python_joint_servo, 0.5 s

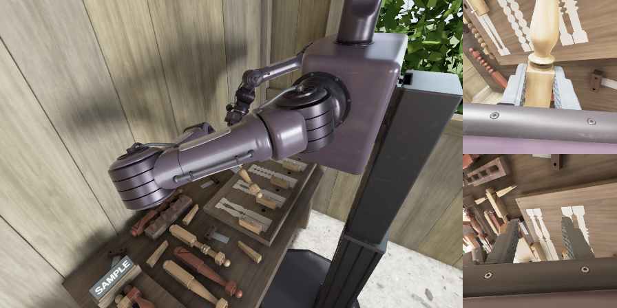R joints 74 53 -90 105 -50 10 -25, 463 -80 1006, 2 60 -80, -25 -77 -59, 50. L joints 75 51 -102 118 -40 -1 120, 374 19 982, 0 -61 -79, 49 69 -53, 29. Torso joints 847. Base. Camera -32 596 1546, 48 -65 -59, -83 -56 -6
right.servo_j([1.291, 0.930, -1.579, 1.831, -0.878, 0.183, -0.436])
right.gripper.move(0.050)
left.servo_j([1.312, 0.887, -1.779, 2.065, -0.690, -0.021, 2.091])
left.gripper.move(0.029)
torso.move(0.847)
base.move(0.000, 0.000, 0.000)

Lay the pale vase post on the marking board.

right.servo_j([1.354, 0.805, -1.606, 1.498, -1.116, 0.084, -0.061])
right.gripper.move(0.047)
left.servo_j([1.468, 0.830, -1.956, 2.166, -0.790, -0.166, 1.387])
left.gripper.move(0.000)
